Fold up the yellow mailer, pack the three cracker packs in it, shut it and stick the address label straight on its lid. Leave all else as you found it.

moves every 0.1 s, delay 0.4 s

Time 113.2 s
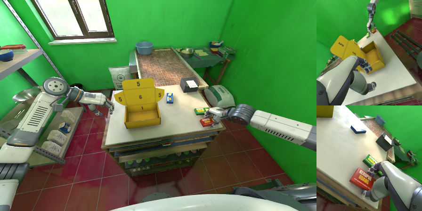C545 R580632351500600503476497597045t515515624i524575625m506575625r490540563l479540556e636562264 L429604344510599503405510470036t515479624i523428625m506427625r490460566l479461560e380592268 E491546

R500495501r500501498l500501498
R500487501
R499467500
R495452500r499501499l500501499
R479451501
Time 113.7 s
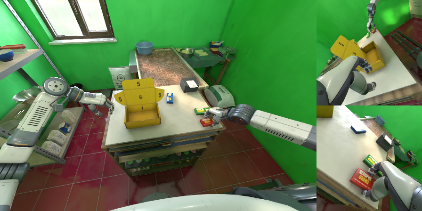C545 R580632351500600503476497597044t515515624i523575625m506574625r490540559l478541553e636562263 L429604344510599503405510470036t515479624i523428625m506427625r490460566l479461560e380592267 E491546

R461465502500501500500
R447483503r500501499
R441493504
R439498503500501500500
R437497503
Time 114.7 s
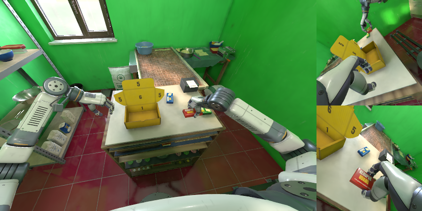C545 R546611352499600504478496598044t515515624i523575625m507574625r490542556l478542551e621588281 L429604343510599503405510470036t515479624i523428625m506427625r490460566l479461560e380592267 E491546

R439498502500501500500e444507532
R439497503e443504528
R438498503500501500500e442502524
R439498503
R440500502
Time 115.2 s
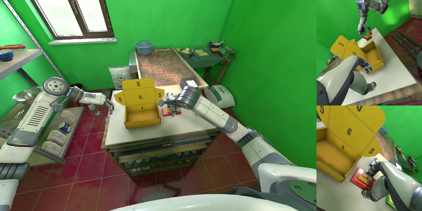C545 R516610354500600504480496598044t515515624i523575625m507574625r490542556l478542551e594600301 L429604343510599503405510470036t515479624i523428625m506427625r490460566l479461560e380592267 E491546

R445509502e453498509
R452519501e466494508
R471517501e483493506
R489508501500501501500e495496504
hold
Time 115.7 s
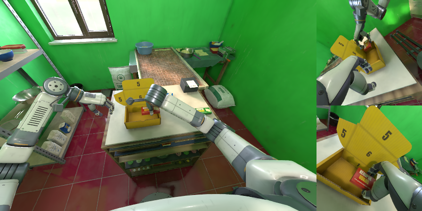C545 R485610355500600503481497598044t515515624i523575625m507574625r490542556l478542551e565601313 L429604343510599503405510470036t515479624i523428625m506427625r490460566l479461560e380592267 E491546

hold
hold
hold
R500513502
R500526504
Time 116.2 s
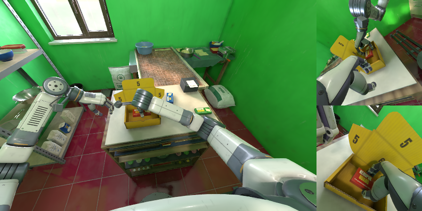C545 R475615356500600503482497598044t515515624i523575625m507574625r490542556l478542551e556598315 L429604343510599503405510470036t515479624i523428625m506427625r490460566l479461560e380592267 E491546

R500535504
R500533504
R500527502
R500518501
R500509500
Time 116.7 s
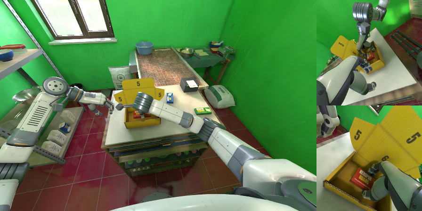C545 R475621357500600503482497598044t515515624i523575625m507574625r490542556l478542551e557600314 L429604343510599503405510470036t515479624i523428625m506427625r490460566l479461560e380592268 E491546

hold
hold
Rt500509499i500496500m500496499
Rt500503500i500499500m500498500
Rt500499500i500501500m500501500
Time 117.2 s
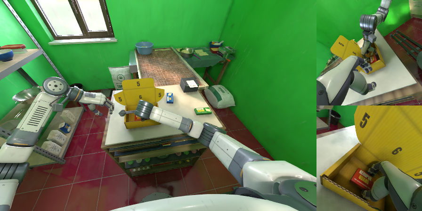C545 R475631357499600503482497598044t515515624i523575625m507574625r490542556l478542551e558604311 L429604343510599503405510470036t515479624i523428625m506427625r490460566l479461560e380592268 E491546

Rt500497500i500503500m500503500
Rt500495500i500505500m500505500
Rt500490500i500511500m500513500r500500503l501498503
Rt500493500i500509500m500510500r500499504l500499503
Rt500497500r500500505l500498505
R500497500r500500504l500499503
R500477497r500500503e499490508
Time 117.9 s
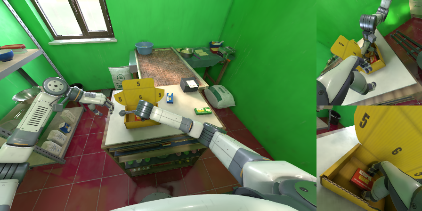C545 R475631357499600503482497598051t515512624i523578625m507578626r490542556l478542551e558604311 L429604343510599503405510470036t515479624i523428625m506427625r490460566l479461560e380592267 E491546

R502455495l501500502
R513445495r500500502
R527453496
R544470500500501500500l500500502
R555486504500502500500r500499501
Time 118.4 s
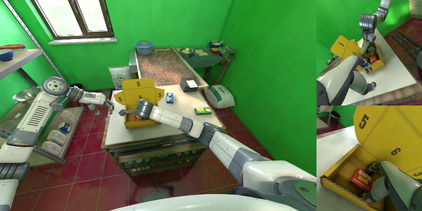C545 R475629357499600503482497598066t514506625i524587625m507588626r490542562l478540556e558603311 L429604343510599503405510470036t515479624i523428625m506427625r490460566l479461560e380592267 E491546

R562495506e554496489
R562497506r500499501e555494486
R561499507500501499500r500499501e554493482
R561502508499502500500e553493478
R561504510499502500500
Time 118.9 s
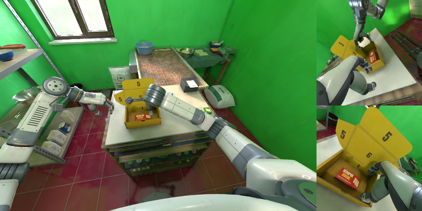C545 R490609356499600504483496598066t514506625i524587625m507588626r490542565l478540559e569598314 L429604343510599503405510470036t515479624i523428625m506427625r490460566l479461560e380592267 E491546

R561508511500502500500
R559509511
R559509511500502500500
R560509511
R560510512500502500500
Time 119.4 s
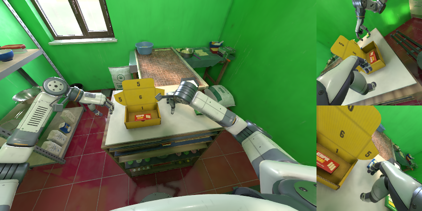C545 R521609360499600503485497599066t514506625i524587625m507588626r490540566l478540560e596595305 L429604343510599503405510470036t515479624i523428625m506427625r490460566l479461560e380592267 E491546

R560512512
R559514513e529477472
R557518514500501500500e524478475
R552519514
R534514509
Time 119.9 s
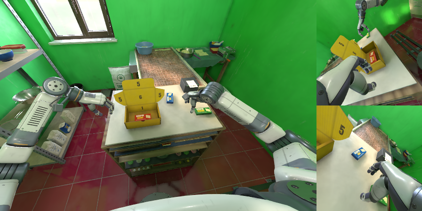C545 R550614365500600504488496599066t514506625i524587625m507588626r490540566l478540560e617588289 L429604343510599503405510470036t515479624i523428625m506427625r490460566l479461560e380592267 E491546

hold
hold
R499500500
hold
R501507501
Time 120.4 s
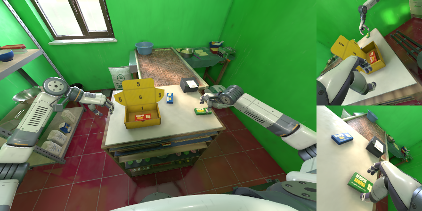C545 R576622372499600503489497599066t514506625i524587625m507588626r490540566l478540560e627579278 L429604343510599503405510470036t515479624i523428625m506427625r490460566l479461560e380592267 E491546

R501518501500501500500
R501526501
R500526501
R500519501
R500509500
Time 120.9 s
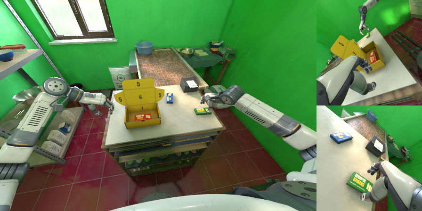C545 R576623372500600504489496599066t514506625i524587625m507588626r490540566l478540560e627579278 L429604343510599503405510470036t515479624i523428625m506427625r490460566l479461560e380592267 E491546

hold
Rt501500500
hold
Rt501505500i500494500m500494500
Rt501511500i500488500m500488500
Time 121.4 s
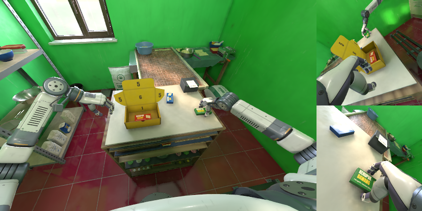C545 R577632372500600504490496599067t514506625i524587625m507588626r490540566l478540560e626583277 L429604343510599503405510470036t515479624i523428625m506427625r490460566l479461560e380592267 E491546

Ri500488500m500488500
Rt500511500i500495500m500494500
Rt500504500i500495500m500495500
Rt500503499i500498499m500498499
Rt501507499i500496499m500496498r500500497l501500498
Rt501511498i499496499m499496498
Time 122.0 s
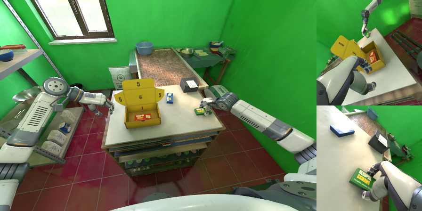C545 R577632372500600503490497599048t515513625i524576626m507577626r490540566l478540560e626583277 L429604344510599503405510470036t515479624i523428625m506427625r490460566l479461560e380592268 E491546

Rt501512499r500500497l501500497
Rt501513499i500494500m500495500r500500497
R500501501r500500497l500500498
Rt500512499i500493499m500494499r500500497l500500498
Rr500500497l500500498
hold
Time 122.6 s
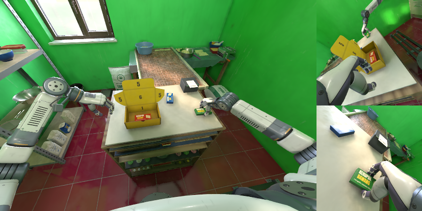C545 R577632372500600503490497599045t515515624i523575625m506575625r490540563l479540557e626583277 L429604344510599503405510470036t515479624i523428625m506427625r490460566l479461560e380592268 E491546

R500498500i499495499r500501497l500501498
R500493500
R500477501
R499457501r500501499l500501498
R490448499500499500500
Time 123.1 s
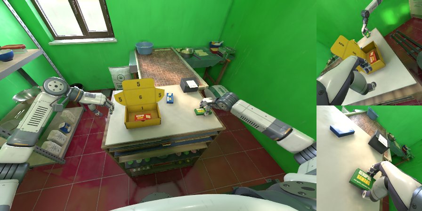C545 R577632372500600503490497599044t515515624i524574625m506574625r490540559l479540554e626583277 L429604344510599503405510470036t515479624i523428625m506427625r490460566l479461560e380592268 E491546

R474455495500498500500
R457471493500498500500r499502499
R446485492
R441496490500499500500
R441499490
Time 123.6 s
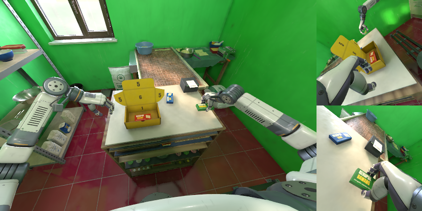C545 R576619372500600504490496599044t515515624i523574625m506574625r490541557l478541551e627579279 L429604343510599503405510470036t515479624i523428625m506427625r490460566l479461560e380592267 E491546

R441498490500498500500
R440498490e462516531
R440499489499498500500e460514530
R439499489e456513529
R439499489500499500500
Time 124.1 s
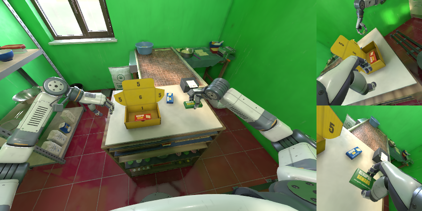C545 R551611368500600504488496599044t515515624i523574625m506574625r490543556l478542551e616587291 L429604343510599503405510470036t515479624i523428625m506427625r490460566l479461560e380592267 E491546

R440499490500499500500
R440499490500498500500
R440498490
R441498489
R441498489500499500500e448500515
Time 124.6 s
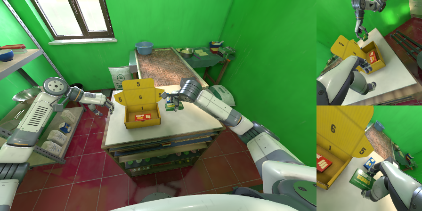C545 R521610363500600503485497599044t515515624i523574625m506574625r490543556l478542551e595594305 L429604343510599503405510470036t515479624i523428625m506427625r490460566l479461560e380592267 E491546

R443505490e452500510
R448516493501499500500e458503504
R461520495
R480513497
hold
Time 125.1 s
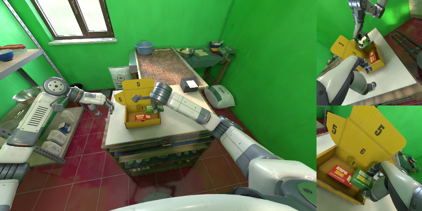C545 R491610357500600503483497599044t515515624i523574625m506574625r490543556l478542551e569597315 L429604343510599503405510470036t515479624i523428625m506427625r490460566l479461560e380592267 E491546

hold
hold
hold
hold
R500516504
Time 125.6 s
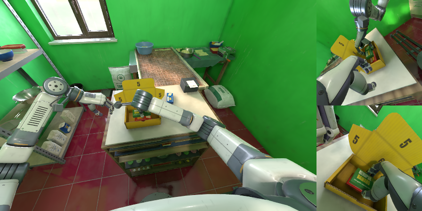C545 R475615355500600504482496598044t515515624i523574625m506574625r490543556l478542551e556598315 L429604343510599503405510470036t515479624i523428625m506427625r490460566l479461560e380592267 E491546

R500530507
R500534506
R499523504
R500513501
hold
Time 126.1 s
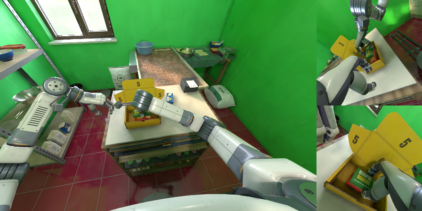C545 R475616356499600504482496598044t515515624i523574625m506574625r490543556l478542551e557599315 L429604343510599503405510470036t515479624i523428625m506427625r490460566l479461560e380592267 E491546

hold
hold
Rt500509499i500496499m500496499
Rt500503500i500499500m500499500
Rt500499500i500501500m500501500
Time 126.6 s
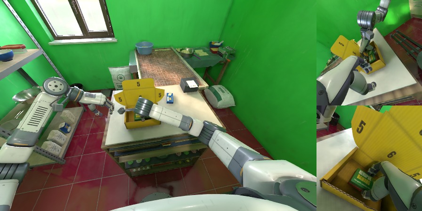C545 R475627358500600504482496598044t515515624i523574625m506574625r490543556l478542551e558603312 L429604343510599503405510470036t515479624i523428625m506427625r490460566l479461560e380592267 E491546

Rt500497500i500503500m500503500
Rt500495500i500505500m500505500
Rt500490500i500512500m500513500r500498504l500499504
Rt500494500i500510500m500510500r500499504l500499503
Ri500506500r500498507l501498506
R500497499r500500504l501499503
R501478497r500500503l500500503
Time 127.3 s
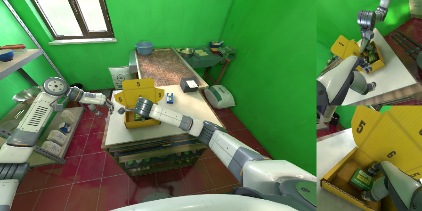C545 R475627357500600504482496598053t515511625i524579625m506579626r490543556l478542551e558603312 L429604343510599503405510470036t515479624i523428625m506427625r490460566l479461560e380592267 E491546

R505457495500499500500r500500502l500500502e501484512
R518453497501494499500t500501500r500500502e516481513
R534465502501488498500e535484508
R548481508501484498500r500500501l501500501e553489499
R556489513502482498500r500499501
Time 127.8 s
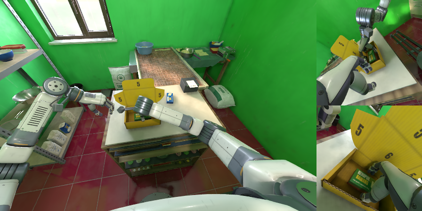C545 R475622357499600504482496598067t515506625i524587625m506588626r490541563l478540557e557602312 L429604343510599503405510470036t515479624i523428625m506427625r490460566l479461560e380592267 E491546

R559495514503481497500
R559496514503480497500r500499501
R558495513502480498500
R559495513502480498500
R558495514503481498500
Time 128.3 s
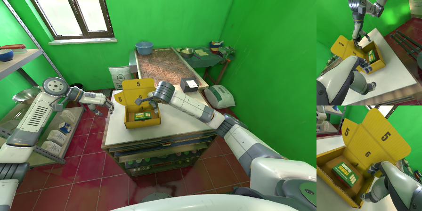C545 R495609359501600507460494591066t515506624i524587625m506588626r490541565l479539559e575595315 L429604343510599503405510470036t515479624i523428625m506427625r490460566l479461560e380592267 E491546

R557496515503481497500
R549496519503480497500
R536498525503480497500
R513503536503480498500
R492507545503480497500
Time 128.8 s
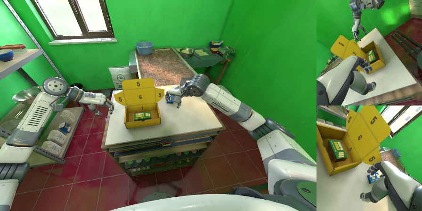C545 R524606366502599513432492572066t515506624i524587625m506588626r490540566l479539559e605587303 L429604343510599503405510470036t515479624i523428625m506427625r490460566l479461560e380592267 E491546

R477510551503480497500
R474509552503480497500
R474512550503480497500
R477515546504480497500
R483529534504480497500
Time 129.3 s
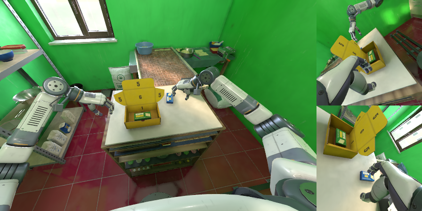C545 R533607383501598518411493545066t515506624i524587625m506588626r490540566l479539559e607582303 L429604344510599503405510470036t515479624i523428625m506427625r490460566l479461560e380592268 E491546

R490538521504481497500
R496531509503488498500
R499513503
R501501500501499499500
R501499499
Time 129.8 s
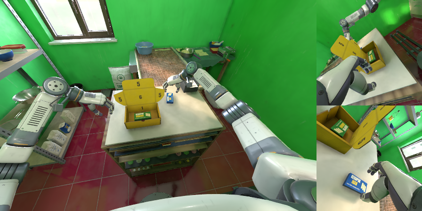C545 R523616405498597523401496512066t515506624i524587625m506588626r490540566l479539559e582580320 L429604343510599503405510470036t515479624i523428625m506427625r490460566l479461560e380592267 E491546

hold
R500507500
R501518501
R502526501
R501526501500499500500
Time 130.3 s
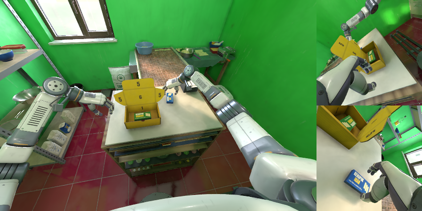C545 R522622406498597525400497504066t515506624i524587625m506588626r490540566l479539559e576581322 L429604344510599503405510470036t515479624i523428625m506427625r490460566l479461560e380592268 E491546

R500519500
R500509500500500500500
hold
hold
Rt500505500i500494500m500494500
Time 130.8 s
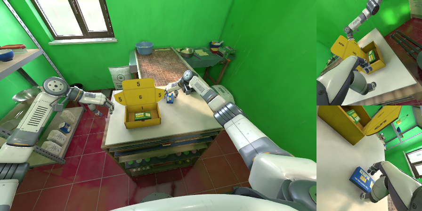C545 R522631407498597525400497503066t515506624i524587625m506588626r490540566l479539559e574584321 L429604343510599503405510470036t515479624i523428625m506427625r490460566l479461560e380592267 E491546

R500501500t500512500i500488500m500488500
Ri500488500m500488500
Rt500511500i500495500m500495500
Rt500498500i500499500
Rt501503500i500498500m500498499r500500499
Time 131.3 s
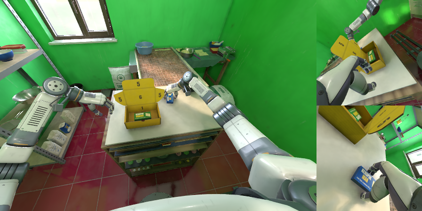C545 R522632407498597525400497503060t515509625i524584625m506584626r490540566l479539559e574584321 L429604343510599503405510470036t515479624i523428625m506427625r490460566l479461560e380592267 E491546

Rt501507499i500496500m500495499r500500497l500500498
Rt501511498i500494499m500494498
Rr500500497l501500497
Rt501511499i500492499m500492499r500500497
Rt500511499l501501498
Rr500500497l500500498
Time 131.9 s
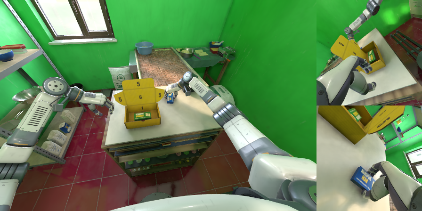C545 R522632407498597525400497503047t515515625i524577626m506577625r490540565l479539559e574584321 L429604344510599503405510470036t515479624i523428625m506427625r490460566l479461560e380592268 E491546

Rl500500498
Rt501512498i499494499r500501497l500500498
R500498500
R500492500r500501498l500501498
R500477500500504500500e511491501
R499458500500512500500
R501448494500518500500r500501499l500501499
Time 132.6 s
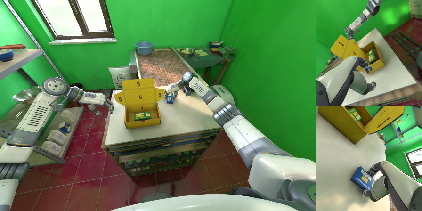C545 R522632406498597525400497503044t515516624i524576625m507575626r490540559l479540553e574584321 L429604344510599503405510470036t515479624i523428625m506427625r490460566l479461560e380592268 E491546

R502454483500520500500
R504468469500521500500
R505482455500521501500t500512498r499501499
R507490445500520501500
R507493440499521501500
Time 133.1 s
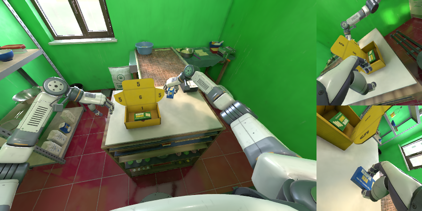C545 R523616405502597525402497520044t515516624i524575625m507575626r490541557l478541551e580581320 L429604343510599503405510470036t515479624i523428625m506427625r490460566l479461560e380592267 E491546

R505493441499521500500
R503494444499521500500
R493496452499520500500
R477498463499520500500
R460500475499520500500
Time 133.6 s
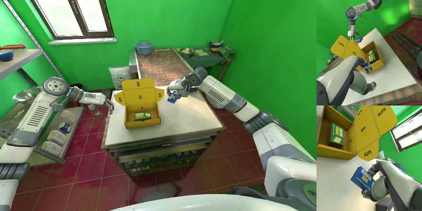C545 R526609381510597523415497553044t515516624i524575625m507575626r490542556l478542551e601583309 L429604344510599503405510470036t515479624i523428625m506427625r490460566l479461560e380592267 E491546

R447501485500521500500
R440502490500521500500e433513532
R439502491500521500500e427509528
R439502490500521500500e424506523
R439503490500521500500e422504516
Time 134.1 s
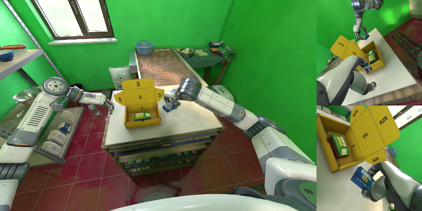C545 R517607361517597518439497579044t515516624i524575625m507575626r490542556l478542551e600587307 L429604344510599503405510470036t515479624i523428625m506427625r490460566l479461560e380592268 E491546

R443509492500518499500e432497511
R449519494500514500500e445494506
R464521496500509500500e464497501
R483513498
hold
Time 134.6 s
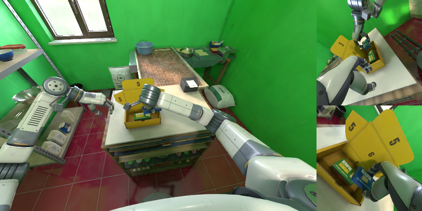C545 R487609357522597510471497596044t515516624i524575625m507575626r490542556l478542551e565591319 L429604343510599503405510470036t515479624i523428625m506427625r490460566l479461560e380592268 E491546

R501500500
hold
R500502501
R499510504
R499518507
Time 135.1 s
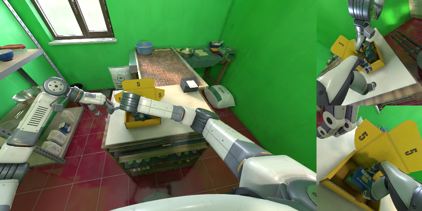C545 R475615355524597508481497598044t515516624i524575625m507575626r490542556l478542551e548590320 L429604343510599503405510470036t515479624i523428625m506427625r490460566l479461560e380592267 E491546

R500519506
R500514503
R500508501
hold
hold
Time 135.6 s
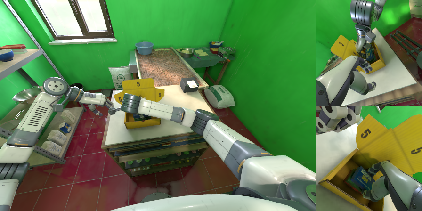C545 R475620357524597507481497598044t515516624i524575625m507575626r490542556l478542551e549592319 L429604343510599503405510470036t515479624i523428625m506427625r490460566l479461560e380592267 E491546

hold
Rt500506500i500497500m500497499 L498501505499497498500
Rt500499500i500499500m500499500 L496501509499494496500
Rt500498500i500502500m500502500 L495501511499493495500
R500499500t500496500i500504500m500504500 L495501511499492495500
R500492498t500496500i500506500m500508500r500499502l500499501 L496501510499492495500
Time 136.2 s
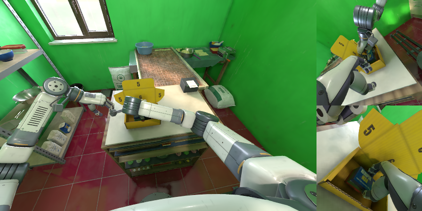C545 R475623357523597508481497598044t515516624i523575625m507575626r490542556l478542551e549593319 L429604343510599503405510470036t515479624i523428625m506427625r490460566l479461560e380592267 E491546

R501484497500499500500r501497503l500500503 L496501510499492496500
R501485497498493503500t500499500m500503500r500499506l500499504 L496501510499493496500
R502491499497486505500r500500504l501497504 L495501511499492495500
R503496499496482506500t500501500r500500503l501498505 L496501511499492495500
R503497499495481506500r500500502 L497501511498492496500
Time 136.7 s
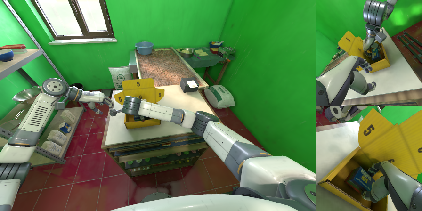C545 R475622357523597508481497598053t515512624i524580625m507580626r490542556l478542551e549593319 L427604348517598503410517459036t515479624i523428625m506427625r490460566l479461560e381594267 E491546

R503497499495481507500r500500502e526498500 L496501511499493496500
R502497499495481507500r500500502l500500502 L495501511499493495500
R502496499496481507500r500500502 L495501511499493495500
R502497499495482506500r500500502 L496501511499493496500
R503498500496481505500 L497501511499493497500
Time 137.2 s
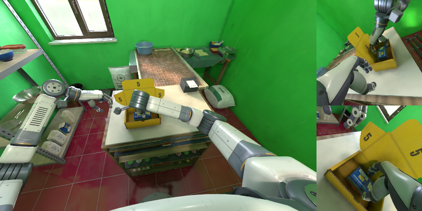C545 R475617356515599507460500592056t515511624i524582625m507583626r490540562l478539558e557592319 L425605354524597503418522447036t515479624i523428625m506427625r490460566l479461560e382595268 E491546

R502499501496481505500r500500501 L497501512499494497500
R502500501498480503500 L498501513499495497500
R501500501499480501500 L499501514499496497500
R501500502500480501500 L500501515500497498500
R501501502500480501500 L501501515
